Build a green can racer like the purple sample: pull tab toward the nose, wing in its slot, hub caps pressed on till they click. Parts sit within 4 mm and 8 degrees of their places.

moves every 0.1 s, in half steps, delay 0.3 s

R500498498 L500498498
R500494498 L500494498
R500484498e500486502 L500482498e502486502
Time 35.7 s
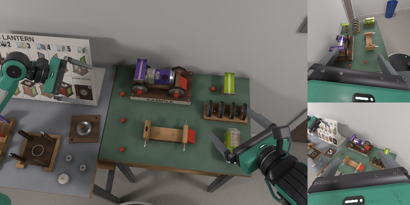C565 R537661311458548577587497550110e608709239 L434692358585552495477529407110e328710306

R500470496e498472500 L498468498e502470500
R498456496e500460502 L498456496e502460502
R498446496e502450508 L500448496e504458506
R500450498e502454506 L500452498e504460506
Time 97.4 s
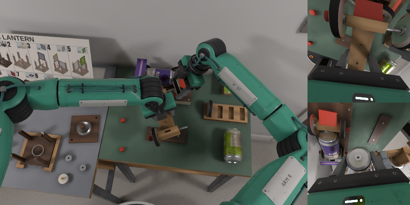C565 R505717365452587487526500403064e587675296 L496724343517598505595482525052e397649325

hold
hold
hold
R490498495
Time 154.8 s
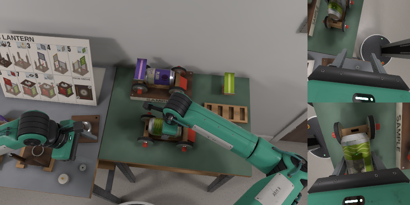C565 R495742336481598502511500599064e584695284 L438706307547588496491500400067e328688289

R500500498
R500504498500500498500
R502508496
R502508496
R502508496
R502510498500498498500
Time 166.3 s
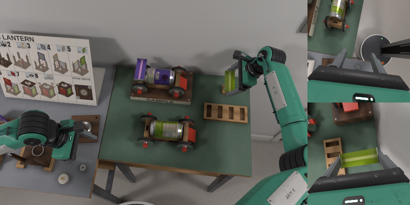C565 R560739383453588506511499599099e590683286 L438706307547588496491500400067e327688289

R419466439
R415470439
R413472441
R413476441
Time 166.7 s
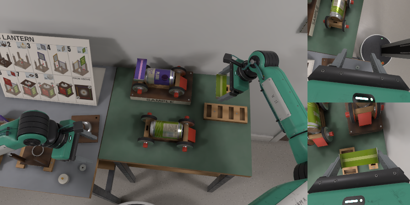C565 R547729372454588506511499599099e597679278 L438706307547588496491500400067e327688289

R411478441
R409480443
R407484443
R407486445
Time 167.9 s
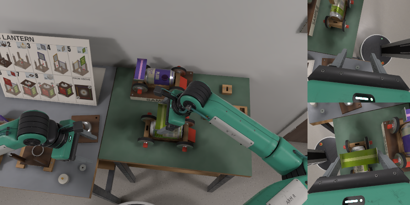C565 R490719337453588505511500599099e591688281 L438706307547588496491500400067e327688289

hold
hold
R482502501
R466506502498500500500
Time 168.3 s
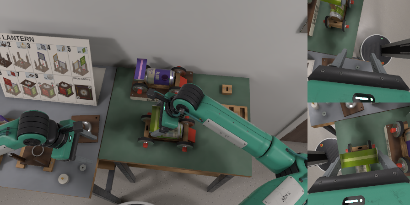C565 R487720336452588505511500599099e589690282 L438706307547588496491500400067e327688289

R456512504496500500500
R456518506
R470526500
R488530499500500500500
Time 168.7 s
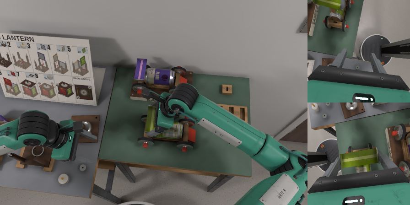C565 R482721337452588504511501599099e586692285 L438706307547588496491500400067e327688289

R498530498
R498526496
R498516498
R500506500
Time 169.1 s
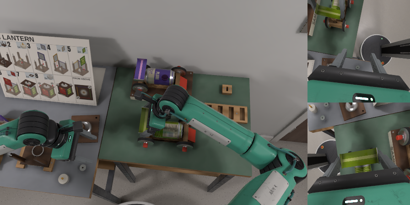C565 R477727338452588503511502599099e581696287 L438706307547588496491500400067e327688289

R500502498
hold
hold
hold
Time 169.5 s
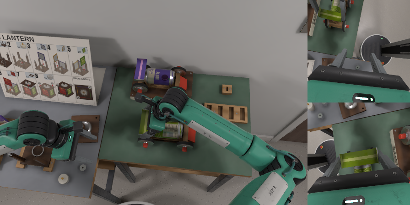C565 R476731338452588503511502599099e580698286 L438706307547588496491500400067e327688289

hold
R498502498
R498506498
R500510498
R500510498
R498496498
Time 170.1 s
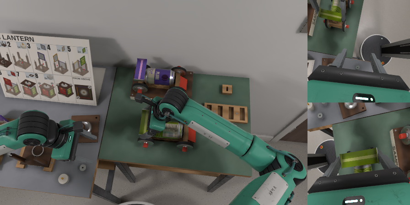C565 R476731338452588503511502599099e580698286 L438706307547588496491500400067e327688289

hold
hold
hold
hold
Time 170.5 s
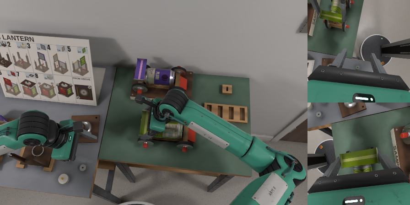C565 R476732338452588503511502599099e580698286 L438706307547588496491500400067e327688289

hold
R500500498
R500502496
R500504496
R500504498
R500506498
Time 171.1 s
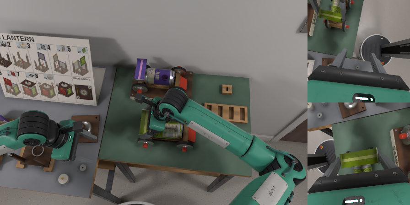C565 R476732338452588503511502599099e580698286 L438706307547588496491500400067e327688289

R498506498
R498504498
R500504498
R500504498
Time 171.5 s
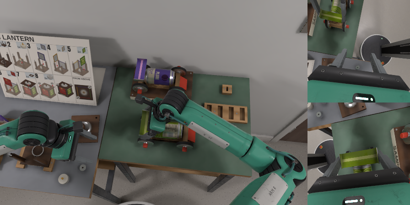C565 R477733338452588503511502599099e580699285 L438706307547588496491500400067e327688289

R500504498
R500506498
R498506498
R498506498
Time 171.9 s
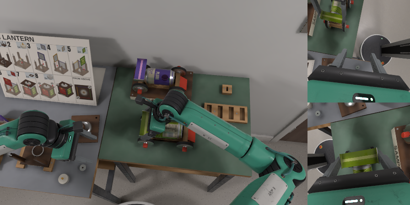C565 R476735338452588503511502599099e580699285 L438706307547588496491500400067e327688289

hold
hold
hold
R500506500
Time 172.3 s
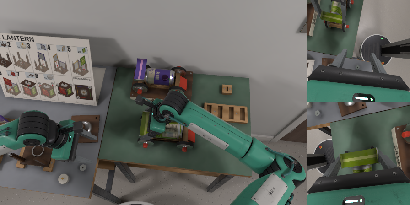C565 R477735338452588503511502599099e580699285 L438706307547588496491500400067e327688289

R500504498
R500504496
R498504496
R498506496
R496506496
R496504498
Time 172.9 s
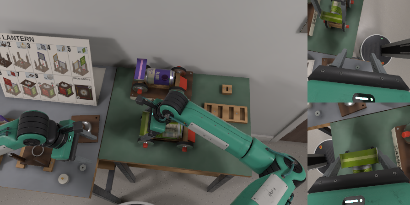C565 R477735338452588503511502599099e580699285 L438706307547588496491500400067e327688289

hold
hold
R498506500
R498504502
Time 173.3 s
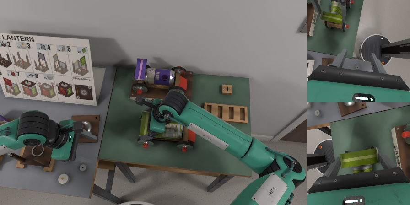C565 R476735338453588503511502599099e580699285 L438706307547588496491500400067e327688289

R500504500
R502504500
R504504498
hold
R504506496
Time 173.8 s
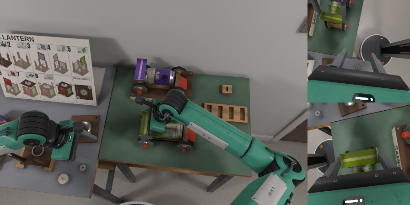C565 R476735338452588503511503599099e580699285 L438706307547588496491500400067e327688289

R504506496
R504506494
R504506492
R502506492
